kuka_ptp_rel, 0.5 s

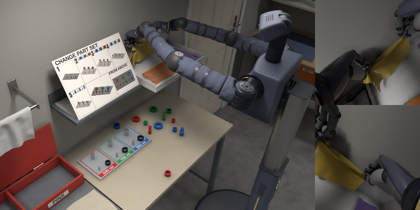R joints 82 16 -64 60 33 -53 42, 814 -94 511, 45 5 -89, 89 9 45, 0, tips 16 40 124, 21 51 126, 4 47 125, -12 47 122, -27 49 110. L joints 100 11 -97 39 88 -47 16, 808 84 520, 20 -6 -98, -94 28 -21, 0, tips 15 -45 122, 22 -56 126, 5 -54 125, -13 -48 122, -27 -50 109. Torso joints 900. Base. Camera -315 1376 1431, 46 -64 -62, -79 -61 4

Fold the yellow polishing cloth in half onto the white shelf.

R: PTP_REL {A1 1.38, A2 -0.60, A3 0.33, A4 -0.61, A5 0.96, A6 -1.88, A7 -0.88}
R: GRIP(0.4)
L: PTP_REL {A1 -0.18, A2 -1.12, A3 0.91, A4 -2.54, A5 1.37, A6 -1.35, A7 -2.73}
